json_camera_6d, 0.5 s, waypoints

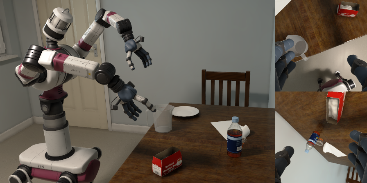R 27 86 1251, 68 68 28, -56 24 79, 99, tips 0 -59 146, 23 58 147, 0 58 147, -23 58 147. L 13 -142 1586, 38 92 -7, -71 24 -66, 95, tips 0 57 145, 23 -55 147, 0 -55 147, -23 -55 147. Camera 1488, -6 -96 -29
{"right": {"position": [0.027, 0.086, 1.251], "rotation": [-0.473, 0.690, -0.548, -0.564, 0.241, 0.790], "gripper": 0.099, "thumb": [0.000, -0.059, 0.146], "index": [0.023, 0.058, 0.147], "middle": [0.000, 0.058, 0.147], "ring": [-0.023, 0.058, 0.147]}, "left": {"position": [0.013, -0.142, 1.586], "rotation": [0.595, -0.303, -0.744, -0.707, 0.243, -0.664], "gripper": 0.095, "thumb": [0.000, 0.057, 0.145], "index": [0.023, -0.055, 0.147], "middle": [0.000, -0.055, 0.147], "ring": [-0.023, -0.055, 0.147]}}

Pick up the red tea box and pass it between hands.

{"right": {"position": [0.037, 0.223, 1.293], "rotation": [-0.480, 0.687, -0.545, -0.571, 0.227, 0.789], "gripper": 0.100, "thumb": [0.000, -0.059, 0.145], "index": [0.023, 0.058, 0.147], "middle": [0.000, 0.058, 0.147], "ring": [-0.023, 0.058, 0.147]}, "left": {"position": [0.025, -0.008, 1.625], "rotation": [0.607, -0.284, -0.742, -0.707, 0.232, -0.668], "gripper": 0.095, "thumb": [0.000, 0.058, 0.145], "index": [0.023, -0.055, 0.147], "middle": [0.000, -0.055, 0.147], "ring": [-0.023, -0.055, 0.147]}}
